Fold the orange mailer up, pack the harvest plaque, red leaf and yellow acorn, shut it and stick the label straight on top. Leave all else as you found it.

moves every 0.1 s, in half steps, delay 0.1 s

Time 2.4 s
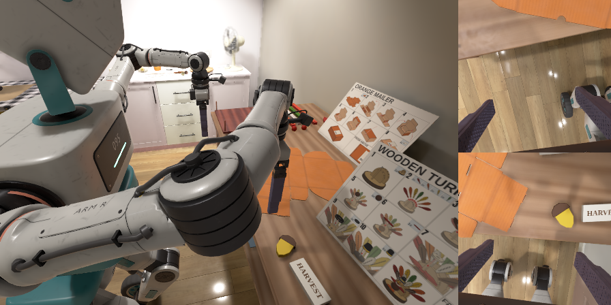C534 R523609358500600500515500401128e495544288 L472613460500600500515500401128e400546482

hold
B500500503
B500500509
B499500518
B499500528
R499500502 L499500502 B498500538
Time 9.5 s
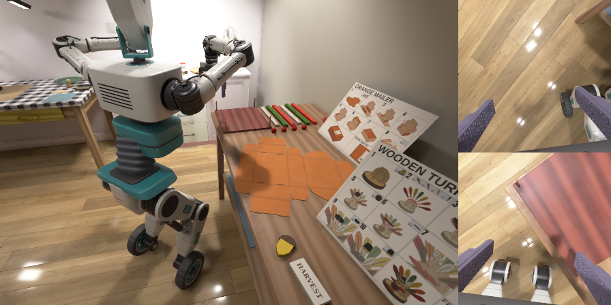C534 R482609549500600500583500444128e514544481 L373613581500600500583500443128e308545545

B500500415
B500500416
B500500417
B500500417
B500500419
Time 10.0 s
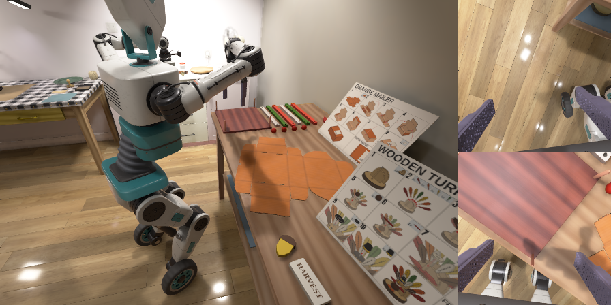C534 R509609520500600500561500420128e518544445 L416613585500600500560500420128e342545571

B500500421
B500500424
B500500427
B500500430
B500500434
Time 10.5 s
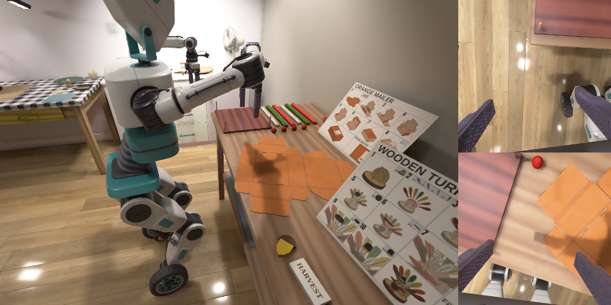C534 R524609488500600500536500407128e511544414 L453613577500600500535500406128e379545584

B500500438
B500500443
B500500448
R500500503 B500500453
L499500502 B500500458
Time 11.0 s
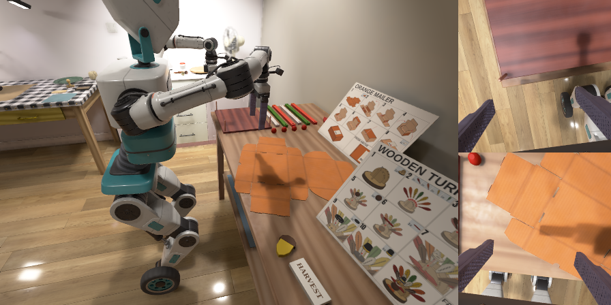C534 R529609463500600500515500401128e501544393 L478613564500600500515500401128e407545587

B500500464
B500500470
B500500476
B500500482
R500500503 L499498502 B500500489
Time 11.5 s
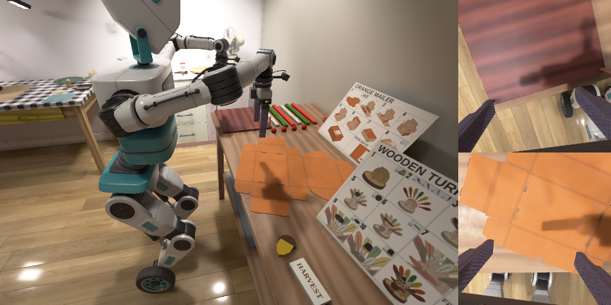C534 R530609449500600500504500400128e494544383 L490613556500600500504500400128e421546586

B500500495
L499500502
hold
hold
R491504495500516500462
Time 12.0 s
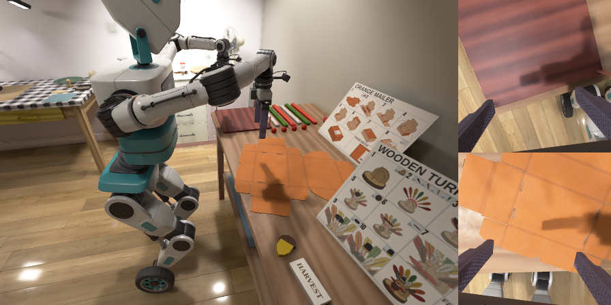C534 R530609449500600500503500400128e494544383 L491613556500600500503500400128e422546586

R481510488499530502500
R478512486499536502500
R478510486499536502500
R477510487499536502500
R477510487500536500500
